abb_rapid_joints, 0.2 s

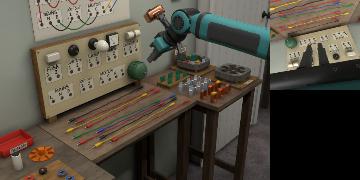R joints 26 -5 91 3 52 -5, 684 -290 309, 63 -26 -73, 38 93 0, 16. Base. Camera 294 852 723, 34 -84 -41, -93 -37 -3
MoveAbsJ [25.9,-5.3,90.8,3.4,51.6,-4.5], vmax, fine, tool0;
g_MoveTo 16.0;
Set_base [0.0,0.0,0.0];

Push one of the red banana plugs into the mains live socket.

MoveAbsJ [27.9,-3.7,89.8,4.3,49.1,-6.1], vmax, fine, tool0;
Set_base [0.0,-0.2,0.0];
